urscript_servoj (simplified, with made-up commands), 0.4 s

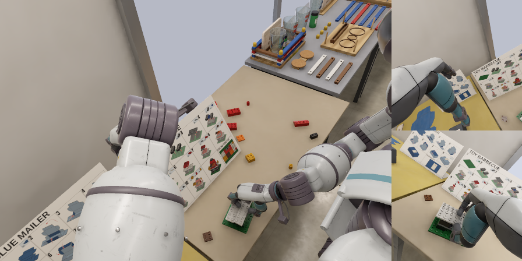R joints 30 26 -73 131 -19 -86 66, 387 99 57, 17 11 -98, 96 18 19, 14, tips 24 34 133, 26 80 135, 9 56 79. L joints 105 80 -66 134 78 -86 53, 520 328 505, 0 0 -100, -100 0 0, 119, tips 22 14 152, 30 -130 154, 6 -130 154. Torso joints 534. Base. Camera 110 517 1052, 50 -46 -74, -76 -64 -12
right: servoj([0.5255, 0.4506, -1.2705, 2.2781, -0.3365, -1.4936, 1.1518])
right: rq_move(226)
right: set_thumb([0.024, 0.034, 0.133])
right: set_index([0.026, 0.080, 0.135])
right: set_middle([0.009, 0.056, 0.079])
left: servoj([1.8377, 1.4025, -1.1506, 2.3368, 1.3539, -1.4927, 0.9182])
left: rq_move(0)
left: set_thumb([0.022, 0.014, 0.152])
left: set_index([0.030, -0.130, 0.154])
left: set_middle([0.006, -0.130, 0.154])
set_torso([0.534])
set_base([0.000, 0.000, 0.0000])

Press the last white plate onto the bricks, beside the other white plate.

right: servoj([0.5322, 0.4505, -1.2743, 2.2821, -0.3345, -1.5003, 1.1532])
right: rq_move(219)
right: set_thumb([0.024, 0.031, 0.133])
right: set_index([0.026, 0.083, 0.135])
right: set_middle([0.009, 0.055, 0.081])
left: servoj([1.8389, 1.4025, -1.1496, 2.3366, 1.3547, -1.4933, 0.9179])
